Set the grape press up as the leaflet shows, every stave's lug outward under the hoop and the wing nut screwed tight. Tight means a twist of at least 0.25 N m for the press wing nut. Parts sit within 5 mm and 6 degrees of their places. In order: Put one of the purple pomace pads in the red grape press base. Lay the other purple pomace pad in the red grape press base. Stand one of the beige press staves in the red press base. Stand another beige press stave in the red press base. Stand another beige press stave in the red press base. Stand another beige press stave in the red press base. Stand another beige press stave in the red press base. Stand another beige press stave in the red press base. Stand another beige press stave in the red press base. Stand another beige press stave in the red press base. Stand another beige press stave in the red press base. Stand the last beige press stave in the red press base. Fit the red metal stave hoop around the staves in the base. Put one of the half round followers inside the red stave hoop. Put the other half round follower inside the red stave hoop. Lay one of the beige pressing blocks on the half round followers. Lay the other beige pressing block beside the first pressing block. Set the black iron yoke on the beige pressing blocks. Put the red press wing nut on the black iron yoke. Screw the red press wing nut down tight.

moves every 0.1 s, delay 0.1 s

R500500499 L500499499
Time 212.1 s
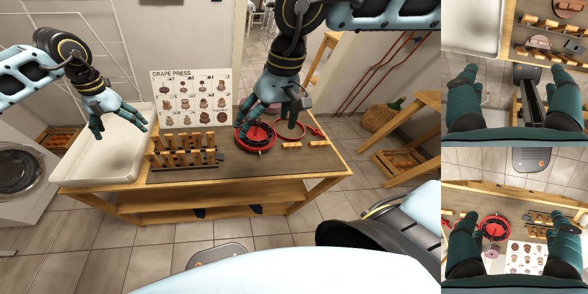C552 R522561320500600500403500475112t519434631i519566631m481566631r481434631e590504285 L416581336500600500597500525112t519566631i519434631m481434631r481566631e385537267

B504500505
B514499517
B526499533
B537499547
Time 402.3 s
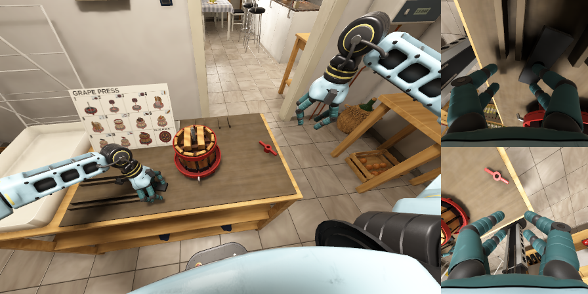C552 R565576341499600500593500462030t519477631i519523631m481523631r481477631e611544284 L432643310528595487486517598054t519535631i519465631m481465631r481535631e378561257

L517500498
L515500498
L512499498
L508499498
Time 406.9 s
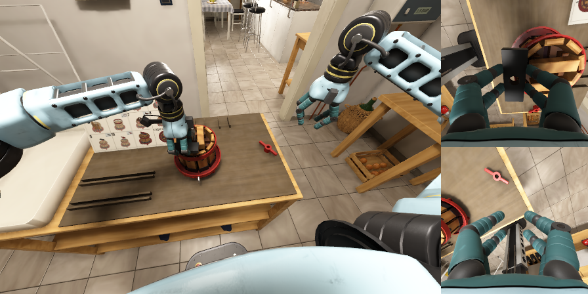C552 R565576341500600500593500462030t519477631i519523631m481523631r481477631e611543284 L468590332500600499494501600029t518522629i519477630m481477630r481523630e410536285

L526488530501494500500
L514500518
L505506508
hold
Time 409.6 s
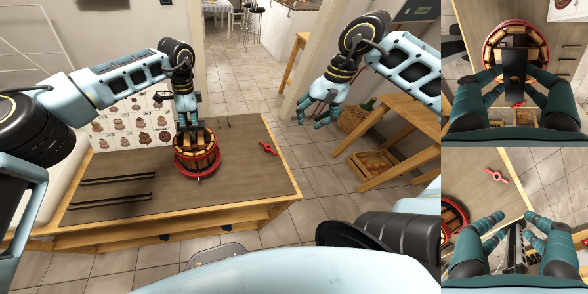C552 R565576341499600500593500462030t519477631i519523631m481523631r481477631e611544284 L468589349500600499488501599029t519522629i519477630m481477630r481523630e421538289

L499511498
L499517498
L499521498
L499522498
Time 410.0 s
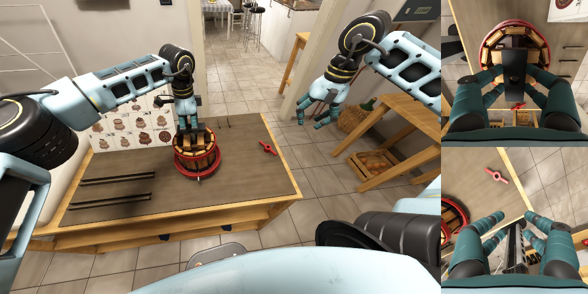C552 R565576341499600500593500462030t519477631i519523631m481523631r481477631e611543284 L467595350500600499488501599029t519522629i519477630m481477630r481523630e420540289

L499519498
L499513498
hold
hold
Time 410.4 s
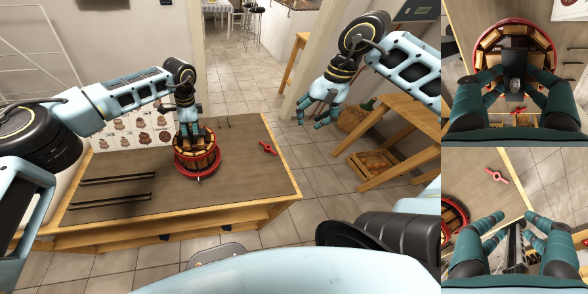C552 R565576341499600500593500462030t519477631i519523631m481523631r481477631e611543284 L467600349500600499488501599029t519522629i519477630m481477630r481523630e420543289

hold
hold
R497508502500495499500t500497501i500503500m500503500r500497500 Lt500487496i500524491m500524491r500476491
R495519507500489500500 Lt501500500i500501500m500501500r500501500
R493535515500481500500 Lt500502500i500498500m500498500r500502500
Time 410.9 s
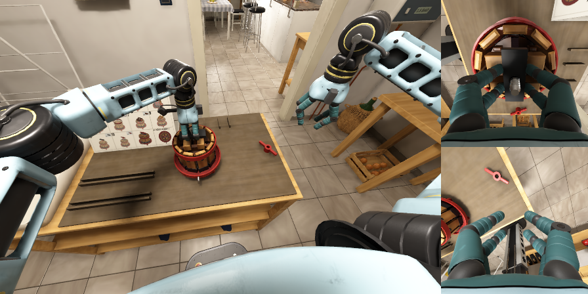C552 R564578342500600500594500467034t519475631i519525631m481525631r481475631e610544284 L467601350500600499488501599031t519523630i519477631m481477631r481523630e420543289

R490547520500475500500t500499500e493502512 L499496499t500504500i500496500m500496500r500504500
R488558526501469500500e490502517 L497487498t499507500i500492500m500492500r500507500
R487565528501465500500 L494476496500499500500t499509501i500491500m500491500r500508500
R487570530502462500500 L483467488500497500500t499506501i500494500m500494500r500506500
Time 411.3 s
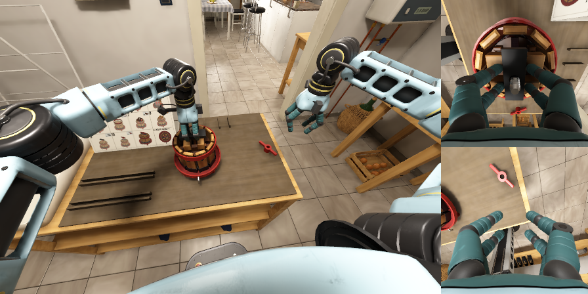C552 R561596350500600498600500498036t519474631i519526631m481526631r481474631e607545290 L467598349500600500488500599044t519530630i519470631m481470631r481530631e419541289

R487571531502461500500 L469463479500494500500
R486571530502461501500 L453468468500491499500
R486568529502463501500 L440476460499489499500
R488562524502468501500 L432483456499488500500e437489460
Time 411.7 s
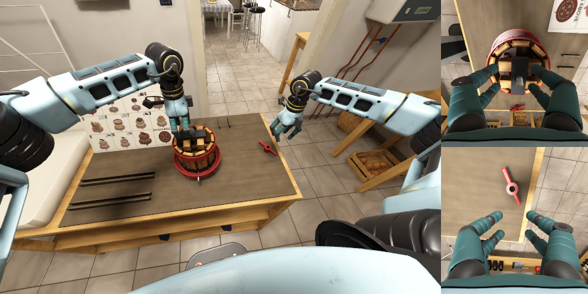C552 R557617360500600498593501536036t519474631i519526631m481526631r481474631e599549299 L457588343500600501481499598050t518533631i519467631m481467631r481533630e404536282

R491553519502475500500 L429487454499488500500e439494454
R494539513502483500500 L429489453499488500500e444497449
R497526507502489500500 L429489452499488500500
R498514503 L429490452498487500500
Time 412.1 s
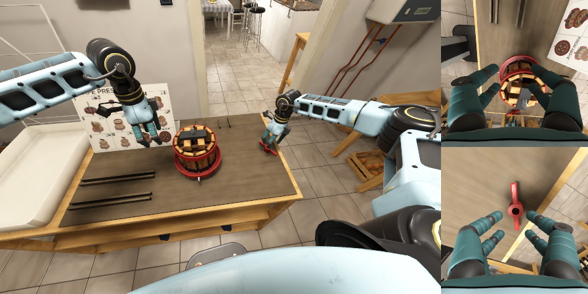C552 R555634366500600499580501560036t519474631i519526631m481526631r481474631e594554305 L435584329501600501468499595050t518533631i519467631m481467631r481533630e384534265

L429489452498487500500
L429490452498487501500
L429490453499488501500
R500500499 L430490454499488501500
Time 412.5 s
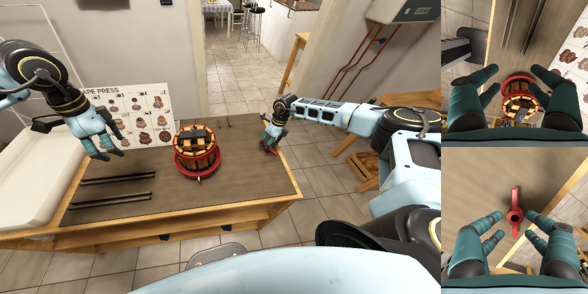C552 R555636367500600500578500562036t519474631i519526631m481526631r481474631e593555306 L409579312501600501453499588050t518533631i519467631m481467631r481533630e372537245

L432490455499488500500
L439491458498489500500
L447493464498490501500
L461495473499493501500
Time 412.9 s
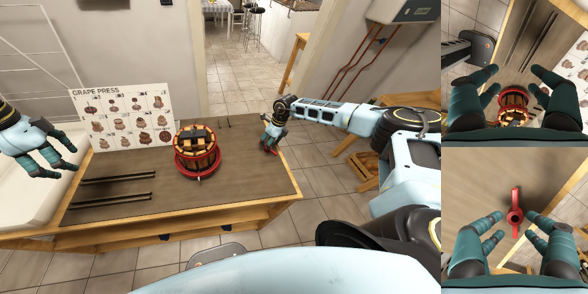C552 R555636367500600500578500562036t519474631i519526631m481526631r481474631e593555306 L388577299501600501442500582050t518533631i519467631m481467631r481533630e368542227

L474497482499495501500
L486498489
hold
L498499497
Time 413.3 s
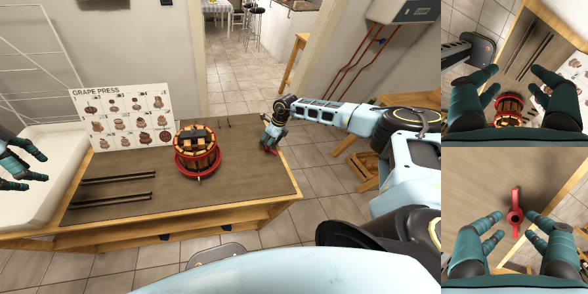C552 R555636367500600500578500562036t519474631i519526631m481526631r481474631e593555306 L381576295501600501439500579050t518533631i519467631m481467631r481533630e368543222

hold
hold
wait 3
L502499500
hold
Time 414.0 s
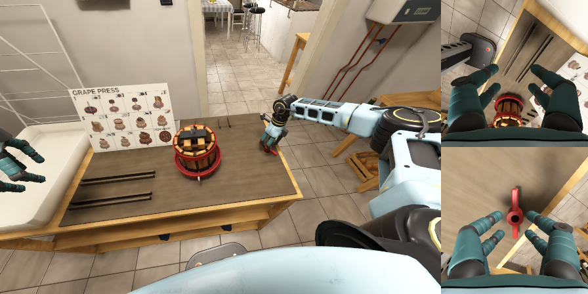C552 R555636367500600500578500562036t519474631i519526631m481526631r481474631e593555306 L381576294500600500439500579050t518533631i519467631m481467631r481533630e368543222

hold
hold
hold
R501510499t500503499i500496499m500495499r500504499
R501520499t500508498i500489497m500488497r500511497
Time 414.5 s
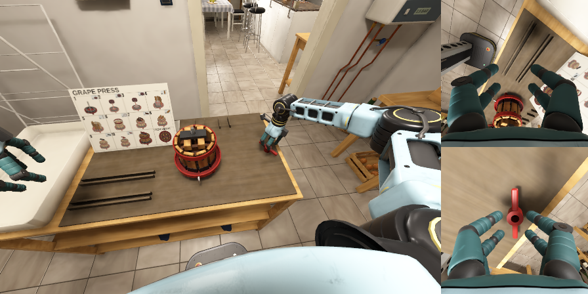C552 R555637367500600500578500562035t519474631i519526631m481526631r481474631e593555306 L381576294500600500439500579050t518533631i519467631m481467631r481533630e368543222

R501525499t500504499i500495499m500494499r500505499
R501523500t500507498i500490497m500489497r500511497
R501515499t500502501i500499501m500498501r500502501
Ri500499502
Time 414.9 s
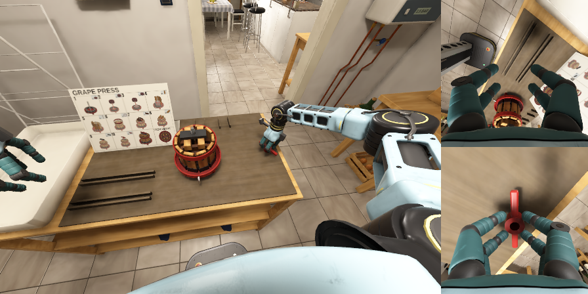C552 R555645367500600500578500562019t519482630i519517629m481516630r481484629e591558307 L381576294500600500439500579050t518533631i519467631m481467631r481533630e368543222

Rt500501502i500500502m500504502r500495502
Rt500503501i500498501 L500500499
Rt500504501i500496501
Rt500505500i500496500
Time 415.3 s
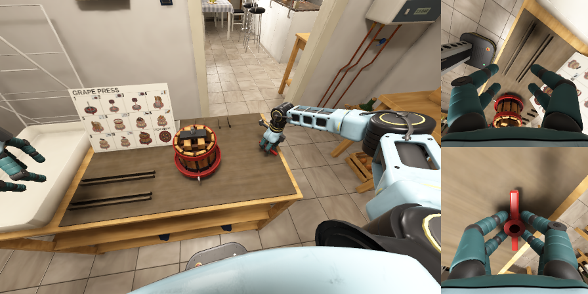C552 R555645367500600500578500562016t519484631i519516631m481519631r481480631e591558307 L381576295500600500439500579050t518533631i519467631m481467631r481533630e368543222

Rt500506499i500496500
Rt500507499i500495500
Ri500495500
Rt500501500i500499500m500499500
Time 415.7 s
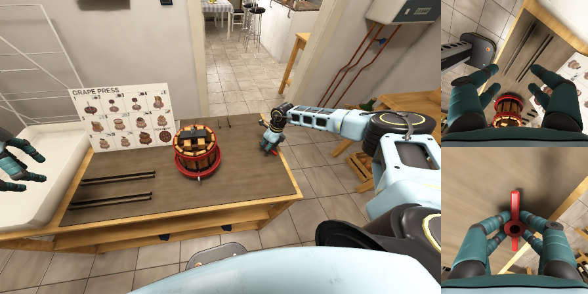C552 R555645367500600500578500562009t519488632i519514632m481519631r481479631e591558307 L381576295500600500439500579050t518533631i519467631m481467631r481533630e368543222

Rt500506497i500489495m500490497r500510497
Rt500512494i500481490m500481493r500519493
Rt500516492i500475487m500476489r500524490
R500497499t500511494i500483492m500489495r500509496e498496502
R499486499t499511495m500492497r500506498
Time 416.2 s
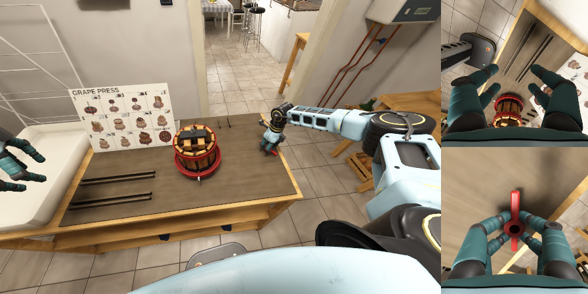C552 R555645367500600500578500562006t519489631i519512631m481512629r481488628e591558307 L381576294500600500439500579050t518533631i519467631m481467631r481533630e368543222

R495473498500498500500
R484458495500492500500
R469447491500484500500t500512495i500482491m500490496r500508497
R452443487500476500500t500513494i500480490m500488495r500510496
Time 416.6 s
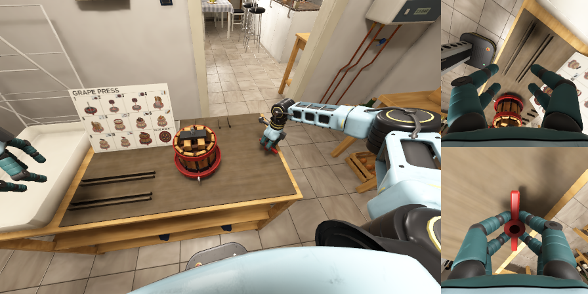C552 R552637366500600500575500566007t519489630i519512631m481512629r481487629e592554306 L381576294500600500439500579050t518533631i519467631m481467631r481533630e368543222

R440444484500469500500t500515493i500478488m500486493r500512495
R432446482499466500500i500477488m500485493r500513494
R429447481499464500500e469480519
R428447481499464500500
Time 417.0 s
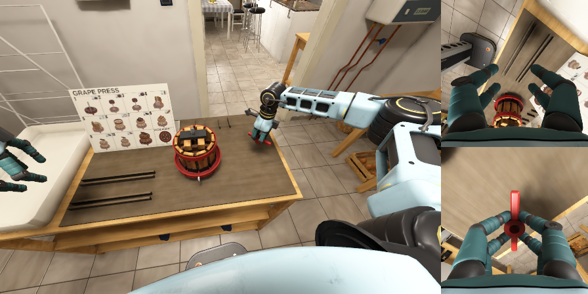C552 R533619362500600500549500587006t519489630i519512630m481512629r481488629e587548311 L381576295500600500439500579050t518533631i519467631m481467631r481533630e368543222

R429447481500463500500
R429446480500463500500
R429447480500463500500
R429447480499464500500
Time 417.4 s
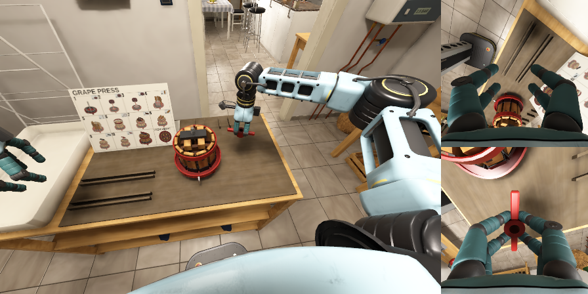C552 R507599355500600500504500600006t519489630i519512630m481512629r481488629e573541317 L381576294500600500439500579050t518533631i519467631m481467631r481533630e368543222

R430449481500465501500
R435456482500467501500
R444467484500471501500
R461485488500479500500
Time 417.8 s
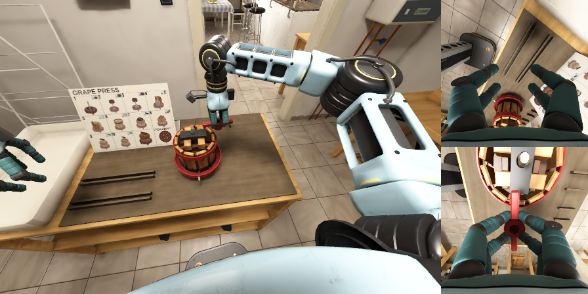C552 R487586350500600500470500595006t519489630i519512630m481512629r481488628e555535319 L381576294500600500439500579050t518533631i519467631m481467631r481533630e368543222

R478499492500487501500
R491506496
R498505498
hold
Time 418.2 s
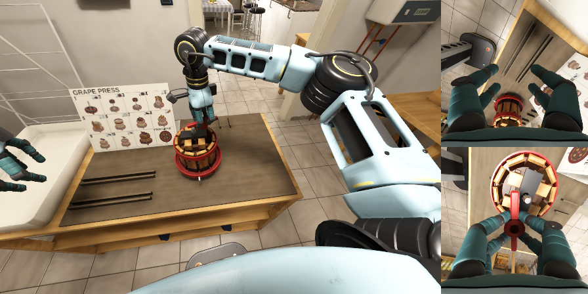C552 R479585348500600500456500590006t519489630i519512630m481512629r481488628e550536319 L381576294500600500439500579050t518533631i519467631m481467631r481533630e368543222

R501500499
hold
Rt499516492i500477487
hold
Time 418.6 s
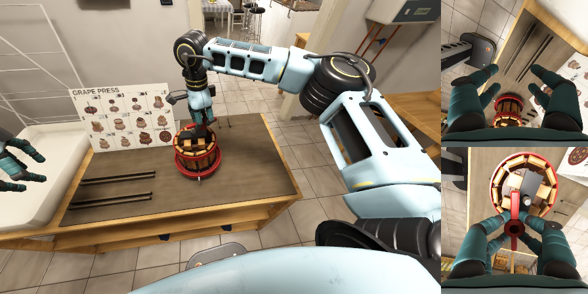C552 R478585348500600500456500590006t519489630i519512630m481512629r481488628e550536320 L381576294500600500439500579050t518533631i519467631m481467631r481533630e368543222

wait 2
L502499499
R503499499
hold
R503499499t500515493m500486494
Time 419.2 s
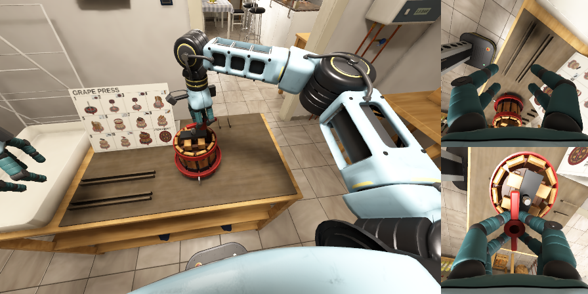C552 R479585348500600500456500590006t519489630i519512630m481512629r481488628e550536320 L381576294500600500439500579050t518533631i519467631m481467631r481533630e368543222

hold
hold
hold
R490501501
R479502503499499500500
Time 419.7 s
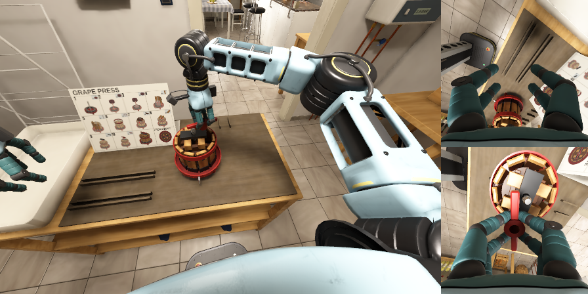C552 R478585348500600500456500590006t519489630i519512630m481512629r481488628e549536319 L381576294500600500439500579050t518533631i519467631m481467631r481533630e368543222

R473503504499498501500
R475503504
R484505502
R493506501
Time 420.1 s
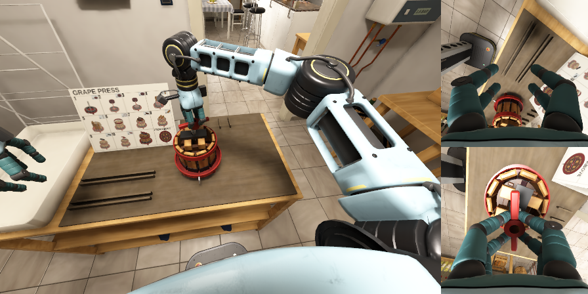C552 R470587350499600498455501589006t519489630i519512630m481512629r481488628e541537319 L382576294500600500439500579050t518533631i519467631m481467631r481533630e369543222

R499507500
R501506499501502500500
R501504499500511500500e498498499
R501502499500524500500
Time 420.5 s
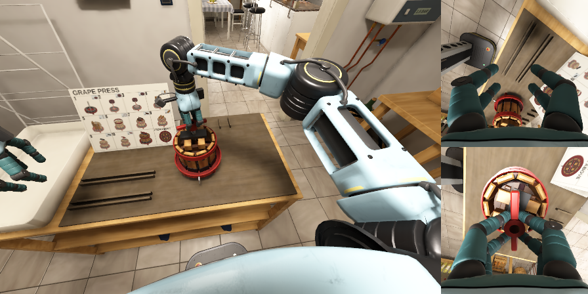C552 R469589350499600499460501592006t519489630i519512630m481511629r481488628e540538319 L382576294500600500439500579050t518533631i519467631m481467631r481533630e368543222

R502500499500542501500i501477487m501487494r501512495
R502500499500556501500
R502500499500565501500
R502500499500569500500
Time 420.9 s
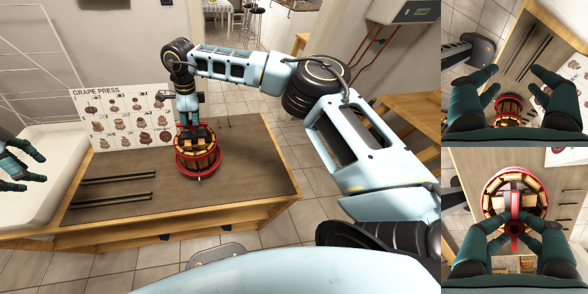C552 R469589350499600500521501598006t519489630i519512630m481511629r481488628e540537319 L382576295500600500439500579050t518533631i519467631m481467631r481533630e368543222

R502500499500570500500
R503500499500570500500
R503499499501569501500
R503497499501565501500
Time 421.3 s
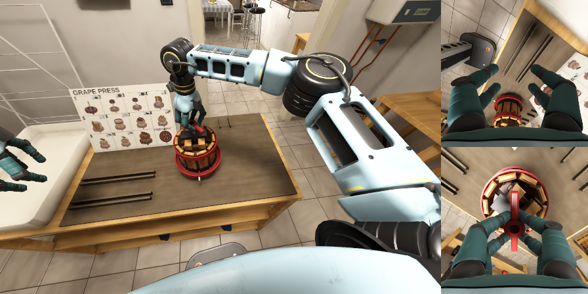C552 R469590350499600501584500554006t519489630i519511630m481511629r481488628e540536319 L382576295500600500439500579050t518533631i519467631m481467631r481533630e369543222

R503496499501553501500
R503494499500539500500t499516492i501476487m501488495r501512495
R503494499500523500500
hold
